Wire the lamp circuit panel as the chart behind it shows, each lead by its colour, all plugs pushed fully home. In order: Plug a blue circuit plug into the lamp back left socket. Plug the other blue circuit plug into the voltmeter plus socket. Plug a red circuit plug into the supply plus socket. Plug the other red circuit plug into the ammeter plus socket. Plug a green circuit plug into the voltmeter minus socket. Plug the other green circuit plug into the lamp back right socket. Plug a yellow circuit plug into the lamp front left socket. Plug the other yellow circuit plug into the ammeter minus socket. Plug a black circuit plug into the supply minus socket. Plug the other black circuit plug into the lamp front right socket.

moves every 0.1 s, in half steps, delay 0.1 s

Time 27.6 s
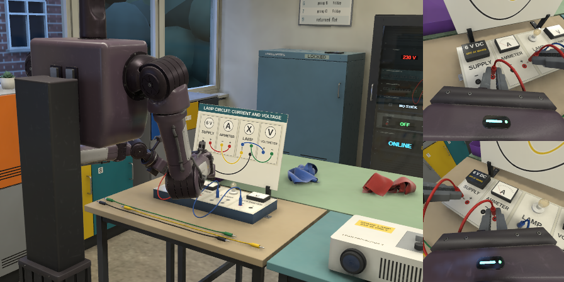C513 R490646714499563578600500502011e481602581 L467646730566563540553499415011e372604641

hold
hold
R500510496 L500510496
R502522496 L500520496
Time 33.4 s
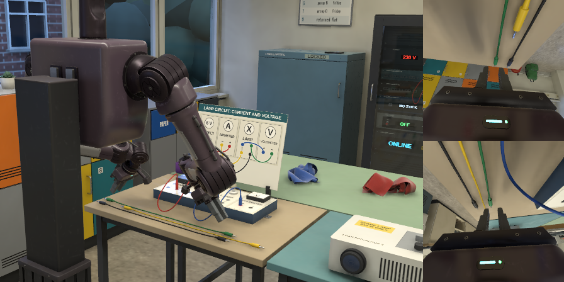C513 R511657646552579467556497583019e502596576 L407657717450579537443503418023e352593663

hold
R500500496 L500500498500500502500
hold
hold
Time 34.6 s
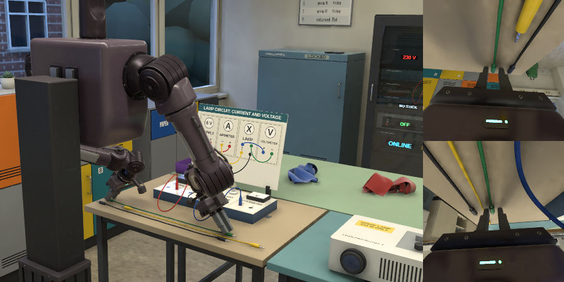C513 R516666642552578464557500582019e501596576 L402666720449578536443500418023e353593663

R500504498
hold
hold
R500498498502500500481 L500498498500500500477
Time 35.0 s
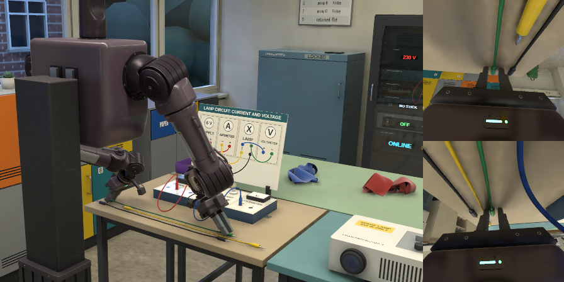C513 R516667642552578464557500582019e501597576 L402667720449578536443500418023e353593663

hold
hold
hold
hold
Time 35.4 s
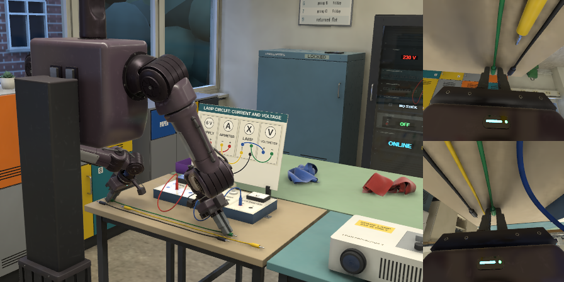C513 R516667642552578465557500582011e501597576 L402667720449578536443500418012e353593663

hold
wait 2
R496480498504500500500 L500480496504498496500
R494460498512498501500 L501460492505498488500
R492442499522498502500 L503444488508498477500
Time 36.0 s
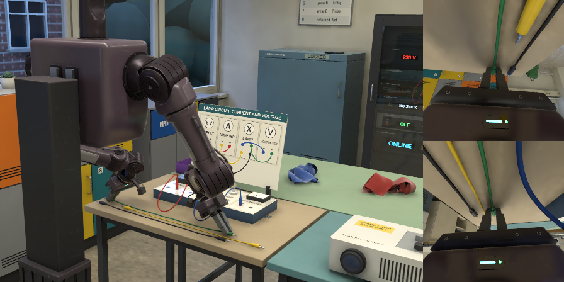C513 R516665642552578466557499582011e501596575 L402665720450578536443502418010e352593662

R490428499532498504500 L511428485512496467500
R494416502540498503500 L534414477515494459500
R501412508544498503500 L560412471517494457500
R509422517544502501500 L586422469519496458500
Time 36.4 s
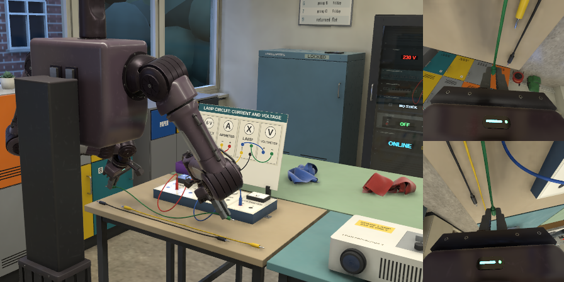C513 R514650643550585486555480581011e507594562 L405650716469585542448522417010e341591655

R518438523544504497500 L606436470521500462500
R524452530544506495500 L616450471521502462500
R525462534544508497500 L622460475521504460500
R525468538546508498500 L625470476519506460500
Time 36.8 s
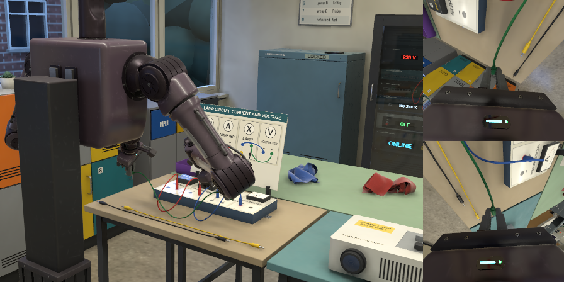C513 R517635648552584514557454568011e514588553 L427635710494583555460549422010e342588663

R525474540546508500500 L627476478515506459500
R527478544546510504500e489506483 L629480482509506455500
R528482546547510510500e458530479 L631484486502506454500e570506523
R526488548545510515500e434544479 L631488486496504452500e568526495
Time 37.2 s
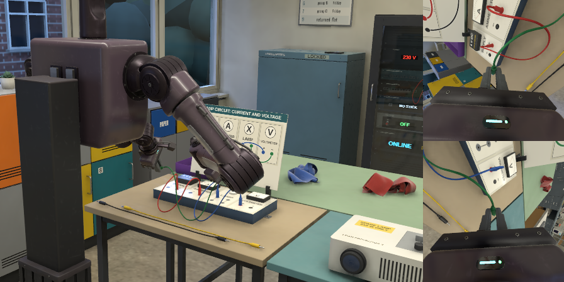C513 R524630658553576539562435544011e516585549 L456630706521574564476568430010e354581680

R528490550544510521500e423548488 L631492488492504452500
R528498548542510527500e416548500 L628498492484502453500
R528504548540512531500 L622502495478500454500
R525512544535512537500 L612510493471498456500
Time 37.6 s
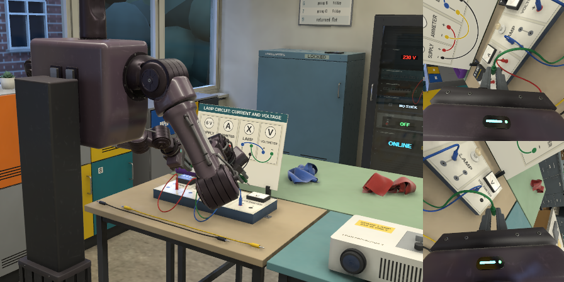C513 R530628669546567559575435516011e500595546 L485628704547566559499567426010e369588676

R521518539531512540500 L600516494465498459500
R517526533527512542500 L584526494461496465500
R512532527523514544500 L568532495458494469500e555514460
R507538517519514545500 L550538494456494473500
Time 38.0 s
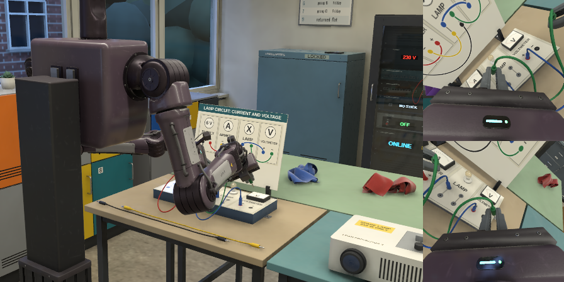C513 R536632678533562571591459493011e487602554 L508632703565561544519544412010e382596664

R505540512515512543500 L534544493454494477500
R500536506511512539500 L517544493459494483500
R498532502506510532500 L507536491469494490500
R498530500503504516500 L503530492482496495500
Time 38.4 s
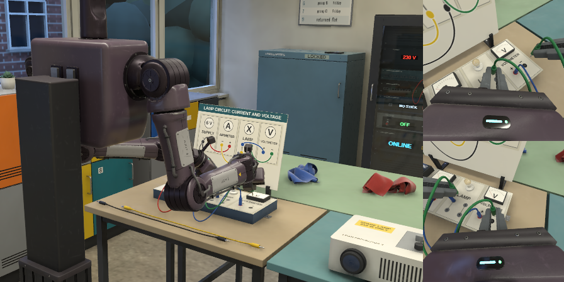C513 R538641681520562576598492480011e482603562 L517641702574561528529509405010e390598657

R498526498500502504500 L502528494
R498514498 L500516498
R496502498500500500500
R496498498
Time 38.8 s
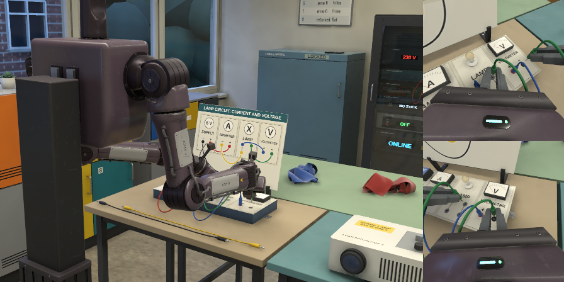C513 R538646681517562576597500478011e481604564 L518646701575562524530500405010e393598656

hold
hold
hold
L496498500
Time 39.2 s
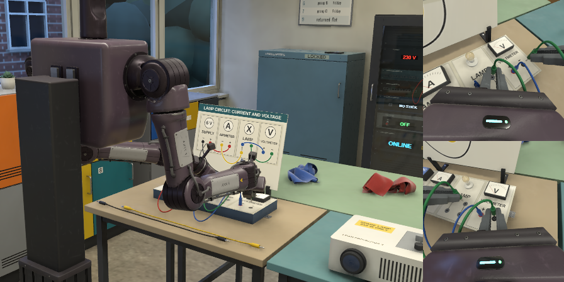C513 R537646681517562576598500478011e481604564 L518646701575562524530501405010e393598656

hold
hold
L496498498
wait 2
R496508498 L496510498
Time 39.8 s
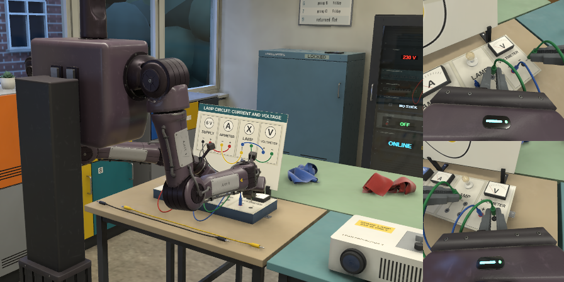C513 R538646681517562576598500478011e481604564 L517646701575562524530501405010e393598656

R494518496 L496520498
R494520498 L498520498
R498518498 L498516498
R498516498 L498514498
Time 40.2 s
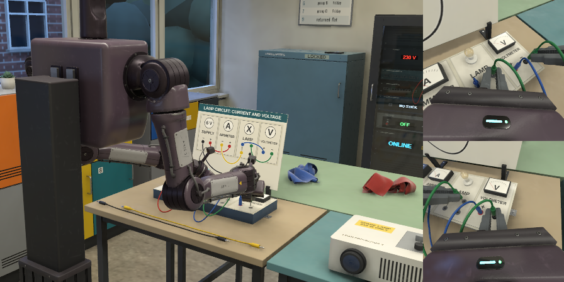C513 R537650681517562576598500478011e481604564 L517650701575562524530501405010e393598656

R498512500 L498514498
R498506500
hold
R498502498
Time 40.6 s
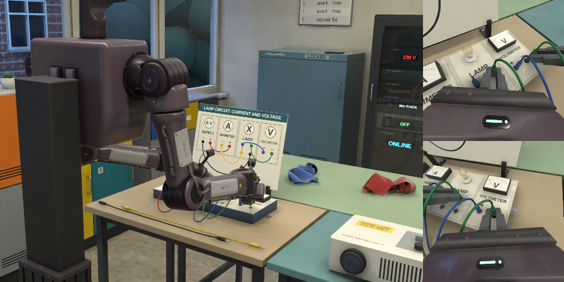C513 R537652681517562577598500478011e481604564 L517652701575561525530501405010e394597655

hold
R498504498 L496506498
R498514498 L494516498
R496524496 L492528499
R495528492 L490532497
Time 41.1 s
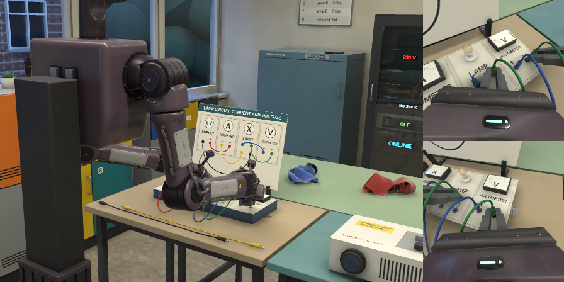C513 R537654681517562577598500478011e481604564 L517654701576561525530501405010e394597655

R495528490 L488530495
R495528492 L490532497
R496528496 L492532497
R498526500 L496530498
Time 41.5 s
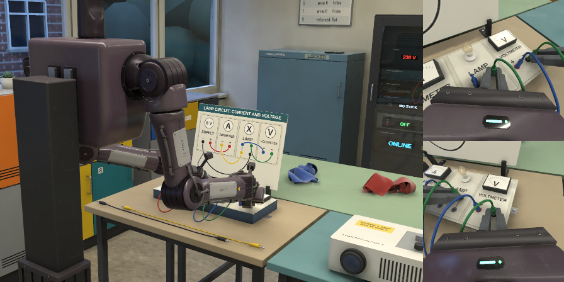C513 R537654681518559578597499478011e481603564 L517654701577558525531501405011e395597655

R498522502 L498526500
R498508500 L498514498
R496502498 L496506498
R496500498
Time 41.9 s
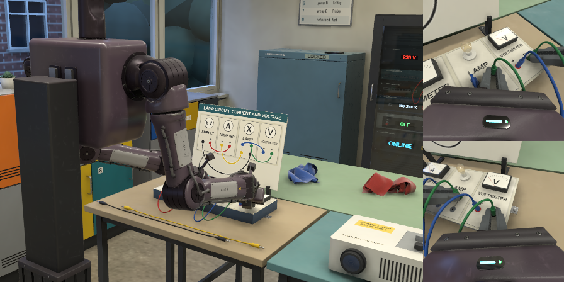C513 R537656681518561577598500478011e482604565 L517655701576560525530501405011e396597655

L494504498
hold
hold
L498498498500500500500
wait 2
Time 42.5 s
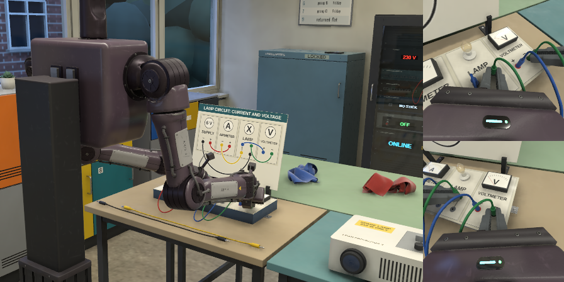C513 R537656681517562577597500478011e481604565 L517655701575561525530501405011e395597655

hold
R496500498500500500510 L498498498500500500510
R496500498500500500508 L498498498500500500508
hold
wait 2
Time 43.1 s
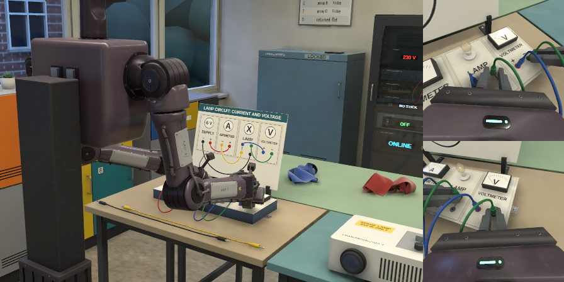C513 R537656681518562577597500478013e481604565 L518656701575561525530501405021e395597655

hold
R498492496 L492492499
R495478484498500498500 L481480493500500502500
R492468477495498492500 L475474492506500506500
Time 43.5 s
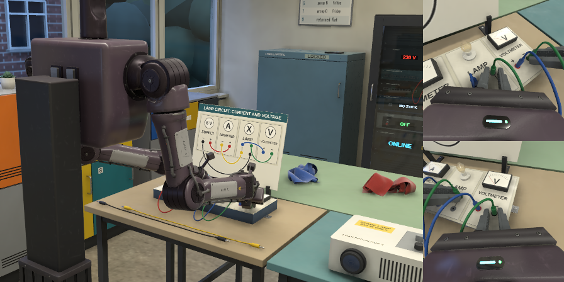C513 R537656681517562577597500478019e481604564 L517655701575561525530501405019e394598655

R492472477492494481500 L477474492519500509500
R494478480486492469500 L479478494529500516500
R496476480481492461500 L477478494534498521500
R494476478477490460500 L474476496536498525500
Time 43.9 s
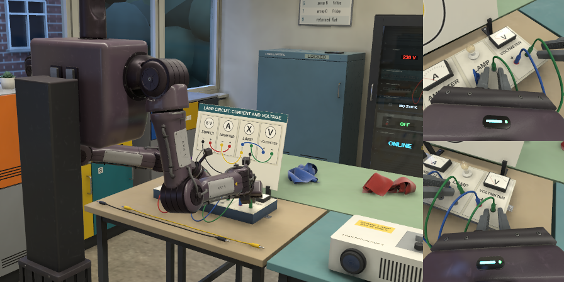C513 R536650676523564573597485482019e481603558 L512650699571563532530515406019e388599655

R494476476473488460500 L468476496536500529500
R494478474471488462500 L462476497533500534500
R496478474469488464500 L458478499529500536500
R498480472467488466500 L456480499527502538500
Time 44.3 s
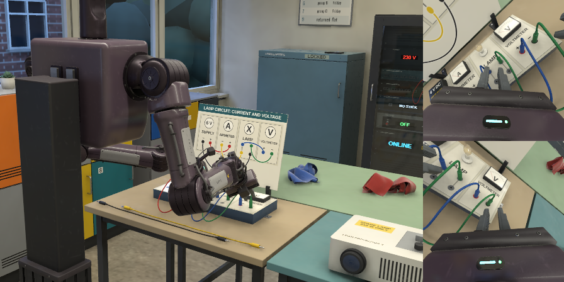C513 R535645671538569562589454497019e486601550 L506644699556566550523546414019e386597660

R498482470464486469500 L450482502523504542500
R500482470462486473500 L442482504519504545500
R500484468460486477500 L436482505514506547500
R499486462458486481500 L430484505508506550500
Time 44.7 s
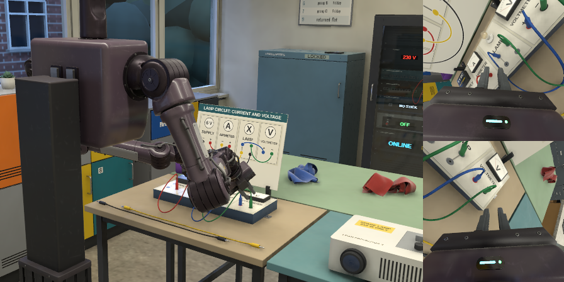C513 R535641664549573548575437521019e499596549 L495641699536571561503565424019e387592669

R499488458457488485500 L422488506502508550500
R501494456457490491504 L416494506496512548500
R498498454458490495500 L408500505490514547500
R496506448460490499500 L400506504485514545500
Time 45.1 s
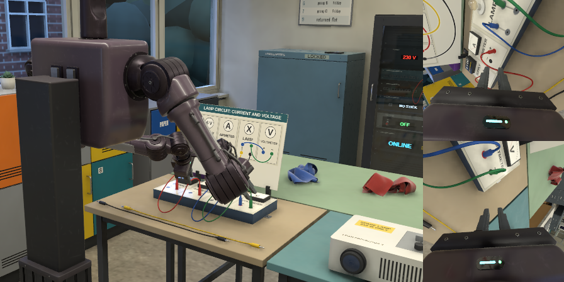C513 R536639655553580528564441548019e508591550 L479638700513579561473562426019e382590674

R495516440460494503500 L394516500481514542500
R493528432458496503500 L389526494479512542500
R489540431458496501500 L385538491483508541500
R489548431456496499500 L391548488487502543500
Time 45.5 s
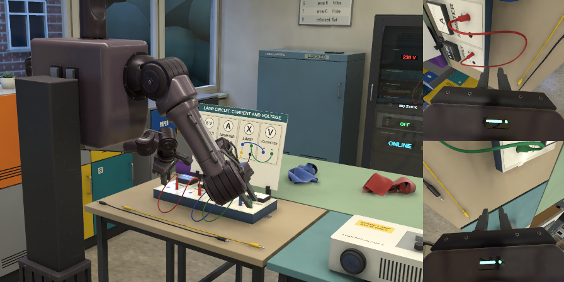C513 R535642642552586504561460568023e507592550 L456642700491587549448538424019e370594668

R489550435454496500500 L403550485489496545500
R488546445456496499500 L419546486491492543500
R489538459462496501500 L439536487493492535500
R492526469472498502500 L457526489492492527500
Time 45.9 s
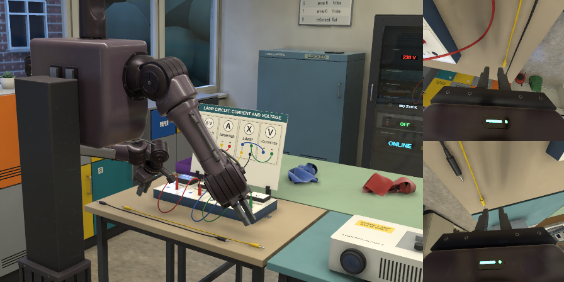C513 R533653628552582477558485580023e508592552 L434653697462583541441512420019e366595665

R494516478480500504500 L469518492493494519500
R495510486488500503500 L482510495495496510500
hold
hold
